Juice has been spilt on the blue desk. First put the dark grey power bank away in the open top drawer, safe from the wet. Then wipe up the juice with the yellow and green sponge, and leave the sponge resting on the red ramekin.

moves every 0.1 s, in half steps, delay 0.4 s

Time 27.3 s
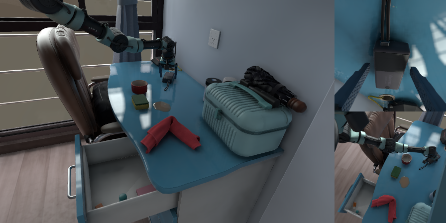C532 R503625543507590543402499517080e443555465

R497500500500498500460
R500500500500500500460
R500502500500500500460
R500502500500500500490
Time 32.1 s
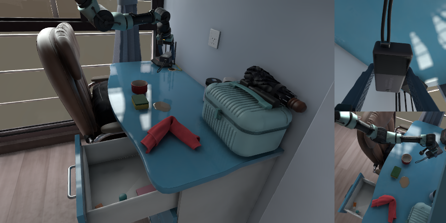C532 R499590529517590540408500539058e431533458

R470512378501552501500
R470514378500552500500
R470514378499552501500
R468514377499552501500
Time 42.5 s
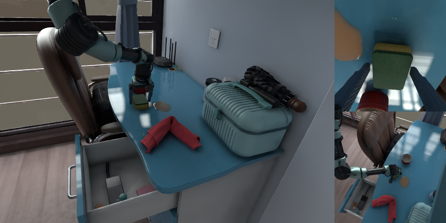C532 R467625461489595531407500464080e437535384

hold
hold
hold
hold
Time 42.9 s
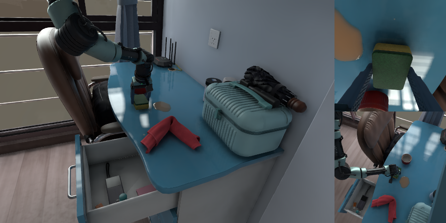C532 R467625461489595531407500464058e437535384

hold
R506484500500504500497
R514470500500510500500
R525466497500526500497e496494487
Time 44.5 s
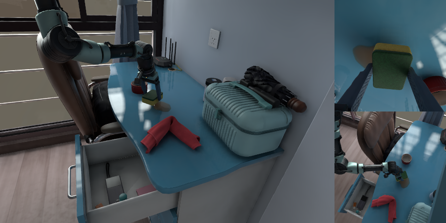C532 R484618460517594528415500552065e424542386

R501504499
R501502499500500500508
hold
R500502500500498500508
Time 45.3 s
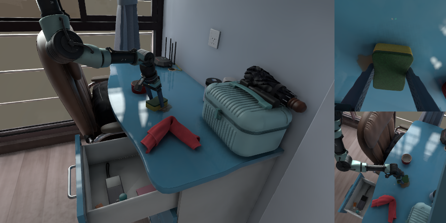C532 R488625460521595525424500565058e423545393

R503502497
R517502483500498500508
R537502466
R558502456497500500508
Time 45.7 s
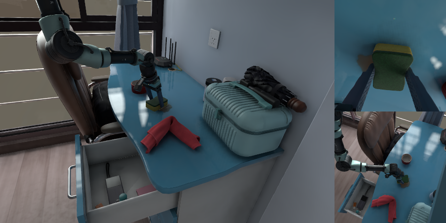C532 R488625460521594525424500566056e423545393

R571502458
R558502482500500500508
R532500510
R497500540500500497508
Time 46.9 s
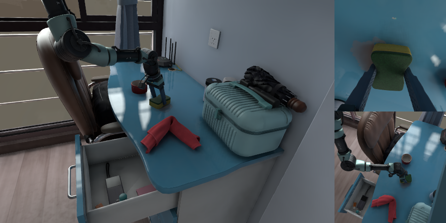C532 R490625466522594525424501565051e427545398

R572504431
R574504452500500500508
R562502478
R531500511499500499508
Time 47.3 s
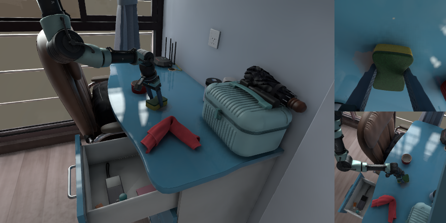C532 R490625459522594525424500565050e423545393

R497502540
R460502562500498500508
R432502570
R422504558500500500508
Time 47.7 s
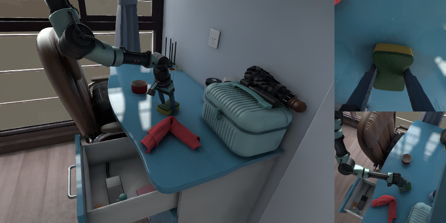C532 R503626452521595525425500566049e432541392

R426504536
R452502505501498501508
R480504477500498503500
R503504463
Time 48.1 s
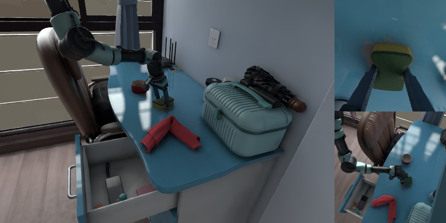C532 R494625464522594524424501565048e430543397

R516502462
R516502473
hold
hold
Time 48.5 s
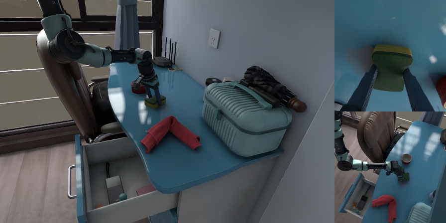C532 R486626464522594525424500565048e424545395

hold
R497488500
R496468504
R490444513500500500508e504494484
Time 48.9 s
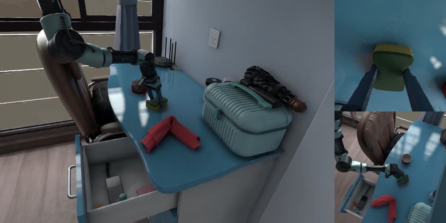C532 R488625460521594525424500565048e424544392

R486424520e506492486
R479416532e504498499
R470418547500500500508e506504511
R461432563e506510528
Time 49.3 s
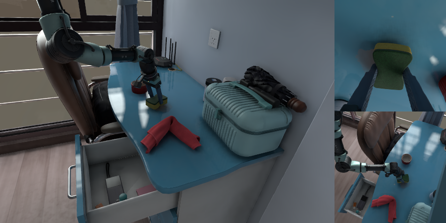C532 R488620461521595525424500565047e424544391

R452450576501498499508
R446470585
R444484589501500499508
R446494585501500499500e484516564
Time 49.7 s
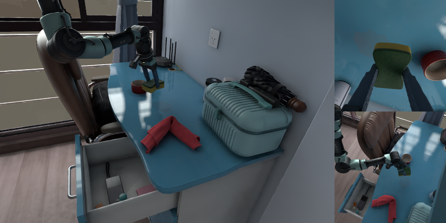C532 R482602469522594525424500566046e425544391

R452500576503500497500e483512556
R464502558503500497508
R476500538
R490500518
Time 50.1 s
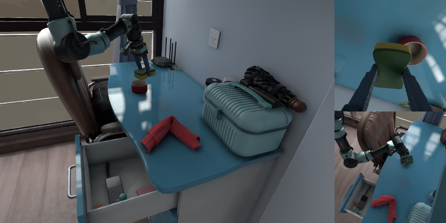C532 R470596488522594526424500565046e423548403

R497500506
hold
hold
R501518501
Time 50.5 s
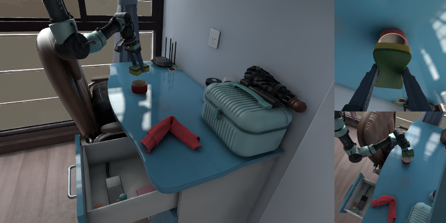C532 R463597499524594526424501565045e419550413

R503540503501500501500
R501554504
R500560503
R501552501e503500497
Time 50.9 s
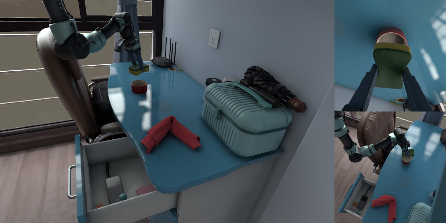C532 R463597499524593527424501565045e419550414

R500540500
R500522500
hold
hold
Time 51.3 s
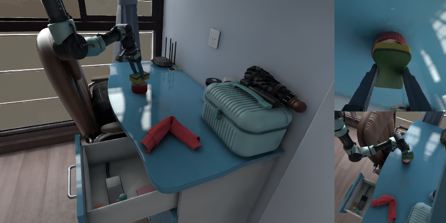C532 R463609500523593527424500565045e418551414

R500500500500500500535
hold
hold
hold
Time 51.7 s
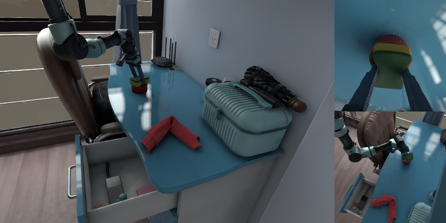C532 R463613500523593527424500565045e418551414

hold
hold
R499498499
R496484496
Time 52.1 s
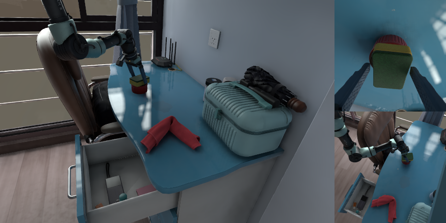C532 R463613500523593527424500565080e418551414

R493466490
R483442480
R473428470e523488455
R463430457e529484444
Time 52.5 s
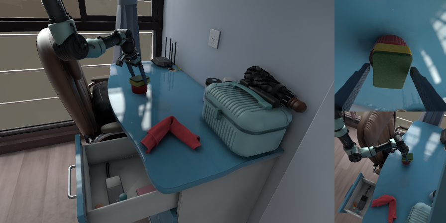C532 R463612500523593527424500565080e418551413

R456440450e523482441
R462460456
R472478469
R486490486
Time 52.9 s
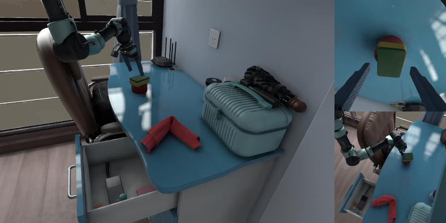C532 R458599495524593528424500565080e421549407

R496496496
hold
hold
hold
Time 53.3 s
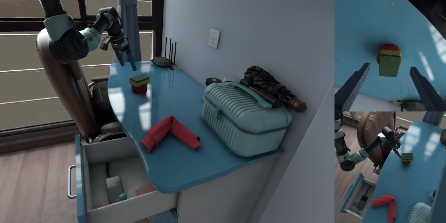C532 R451591486523593528424500565080e425546396

hold
hold
hold
hold
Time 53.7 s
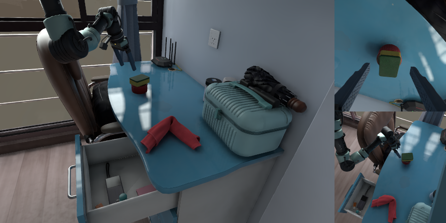C532 R451591486523593527424500565080e425545395

hold
hold
hold
hold
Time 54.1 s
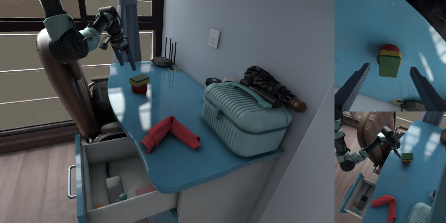C532 R451591486523593527424500565080e425545395

hold
hold
hold
hold
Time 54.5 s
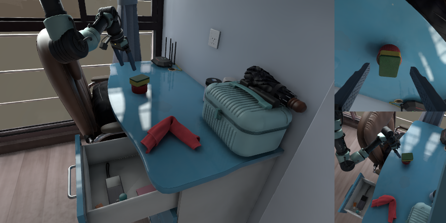C532 R451591486523593527424500565080e425545395

hold
hold
hold
hold
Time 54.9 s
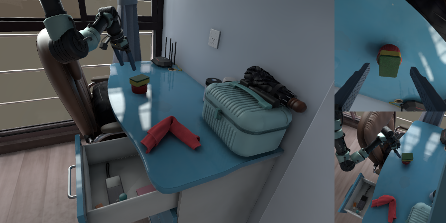C532 R451591486523593527424500565080e425545395

done
